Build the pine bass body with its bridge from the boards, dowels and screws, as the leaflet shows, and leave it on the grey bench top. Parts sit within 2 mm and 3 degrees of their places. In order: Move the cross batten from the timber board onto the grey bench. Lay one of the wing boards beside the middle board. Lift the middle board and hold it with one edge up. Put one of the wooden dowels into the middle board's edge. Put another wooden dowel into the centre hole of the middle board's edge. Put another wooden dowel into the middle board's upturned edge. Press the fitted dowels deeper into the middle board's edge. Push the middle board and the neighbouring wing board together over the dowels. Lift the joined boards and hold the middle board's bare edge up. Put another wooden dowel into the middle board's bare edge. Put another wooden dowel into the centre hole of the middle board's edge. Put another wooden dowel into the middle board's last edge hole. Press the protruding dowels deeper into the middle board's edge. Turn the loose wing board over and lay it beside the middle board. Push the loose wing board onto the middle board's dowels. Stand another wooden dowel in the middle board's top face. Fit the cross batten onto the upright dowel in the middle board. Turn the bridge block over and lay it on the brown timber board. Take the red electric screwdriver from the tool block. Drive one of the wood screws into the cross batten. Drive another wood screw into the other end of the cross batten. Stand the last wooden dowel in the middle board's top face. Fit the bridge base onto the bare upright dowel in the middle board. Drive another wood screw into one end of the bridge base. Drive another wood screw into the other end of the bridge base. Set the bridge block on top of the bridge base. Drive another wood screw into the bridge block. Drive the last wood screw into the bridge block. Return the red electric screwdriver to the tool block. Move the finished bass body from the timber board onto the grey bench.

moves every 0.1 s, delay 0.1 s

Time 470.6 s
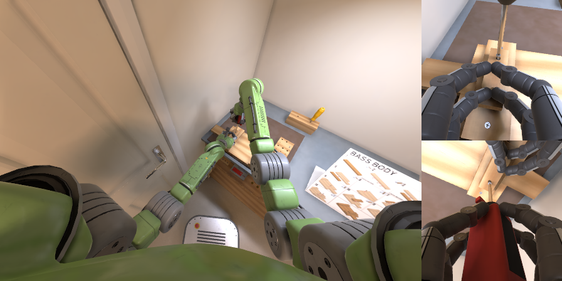C556 R538647386501596527401497514010t520490643i518516645m482525645r482479645e544604294 L528675375541554573587500451000t518505646i518492646m482494645r482506646e461626266

hold
hold
R501518494494501500500
R501518494 Li500504498
hold
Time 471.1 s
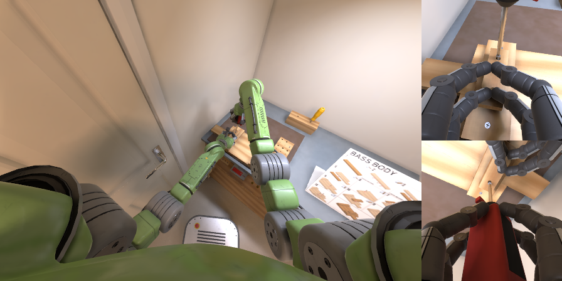C556 R538648385500596527401496514010t520490643i518516645m482525645r482479645e544605294 L528675375541554573587500451000t518505646i518492646m482494645r482506646e461626266

R501518494
R501518494
R502519494
Li500503499
hold
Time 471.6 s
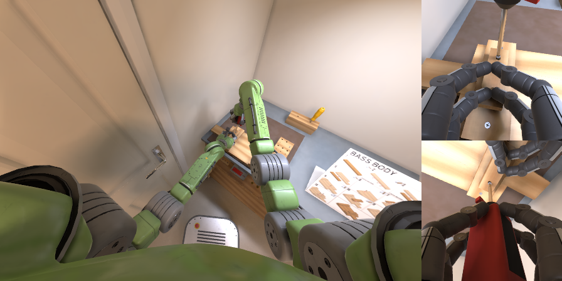C556 R538648385500596527401496514010t520490643i518516645m482525645r482479645e544605294 L528675375541554573587500451000t518505646i518493646m482493645r482506646e461625266

R501519495
hold
R501519494
hold
R501519494
